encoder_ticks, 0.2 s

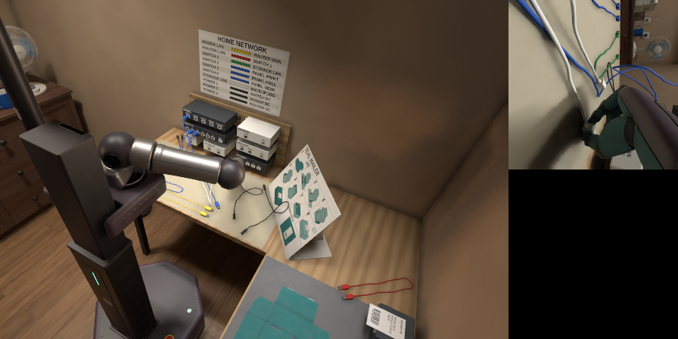R joints 63 101 57 81 -23 38 -159, 563 -41 14, 63 26 -73, -36 93 1, 0, tips 15 35 124, 16 57 125, 7 44 65, -9 41 58, -21 41 52. Torso joints 782. Base. Camera -411 -650 997, 71 29 -64, 45 -89 9
2769,3198,2697,2965,1789,2481,241,0,15,35,124,16,57,125,7,44,65,-9,41,58,-21,41,52,782,0,0,2048

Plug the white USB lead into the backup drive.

2777,3163,2705,2998,1795,2480,263,0,18,58,115,20,35,115,7,45,64,-10,41,58,-21,41,51,782,0,0,2048
